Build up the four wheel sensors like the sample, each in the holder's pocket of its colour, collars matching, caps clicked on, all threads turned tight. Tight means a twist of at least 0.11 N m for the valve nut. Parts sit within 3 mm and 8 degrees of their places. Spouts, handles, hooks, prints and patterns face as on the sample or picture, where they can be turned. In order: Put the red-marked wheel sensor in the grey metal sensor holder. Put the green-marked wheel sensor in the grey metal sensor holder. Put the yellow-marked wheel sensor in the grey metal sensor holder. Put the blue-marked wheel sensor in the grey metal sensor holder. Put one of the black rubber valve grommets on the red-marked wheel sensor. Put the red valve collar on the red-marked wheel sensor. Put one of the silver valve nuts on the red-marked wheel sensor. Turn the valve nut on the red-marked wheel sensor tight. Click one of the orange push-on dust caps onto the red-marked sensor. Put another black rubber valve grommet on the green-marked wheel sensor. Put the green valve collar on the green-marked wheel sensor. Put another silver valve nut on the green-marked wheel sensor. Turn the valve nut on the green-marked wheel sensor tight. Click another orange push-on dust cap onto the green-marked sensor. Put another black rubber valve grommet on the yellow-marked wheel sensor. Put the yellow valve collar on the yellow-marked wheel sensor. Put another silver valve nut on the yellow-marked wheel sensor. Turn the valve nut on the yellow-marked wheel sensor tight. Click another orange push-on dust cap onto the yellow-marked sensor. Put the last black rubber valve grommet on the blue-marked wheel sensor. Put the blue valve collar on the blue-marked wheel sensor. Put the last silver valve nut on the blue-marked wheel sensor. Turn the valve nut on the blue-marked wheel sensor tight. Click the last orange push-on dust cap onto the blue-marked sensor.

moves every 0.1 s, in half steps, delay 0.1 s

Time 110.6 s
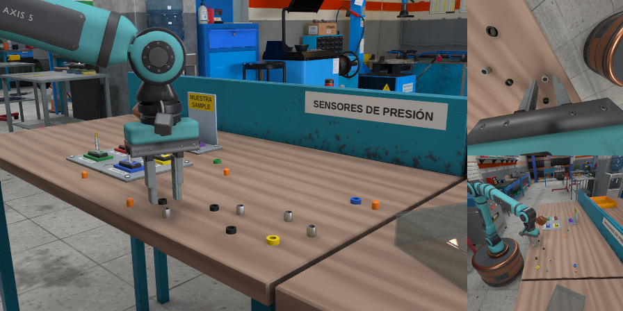C515 R473567435499600500409499459030

R498500500500516498500
R498500500500516500500
R498500500500518500500
R500500500500518500500
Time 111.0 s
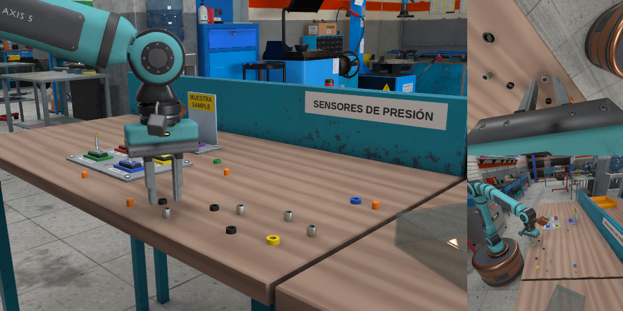C515 R473567435500600500405500469030

R498500498500516500500
R498500500500516500500
R498500500500516500500
R498502500500516498500
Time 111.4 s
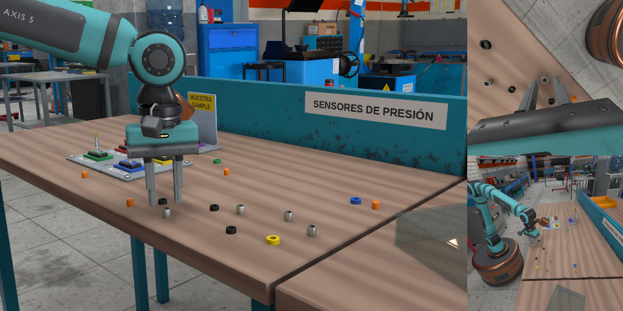C515 R473567435499600500403499478030

R498502500500516498500
R498506500500516500500
R498510500500514500500
R498518500
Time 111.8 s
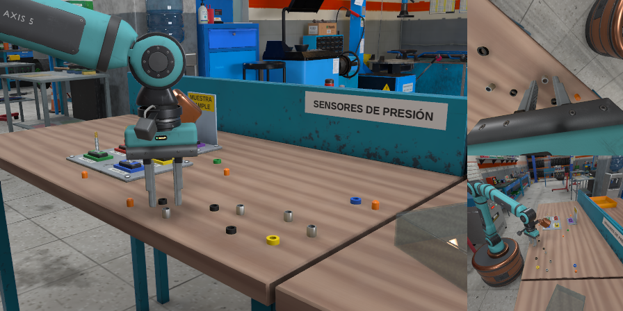C515 R473569435500600500401500489030

R498522500
R498516500
hold
hold
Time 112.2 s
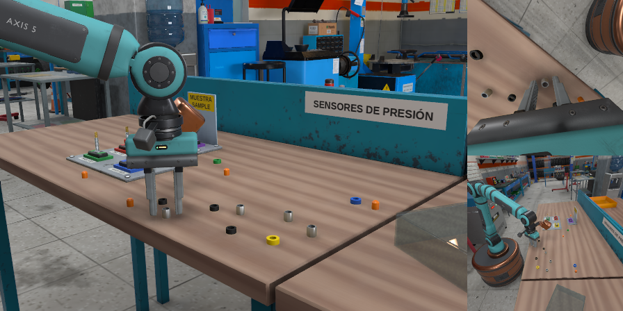C515 R473572435500600500400500492030

hold
R498498500502500500470
hold
hold
hold
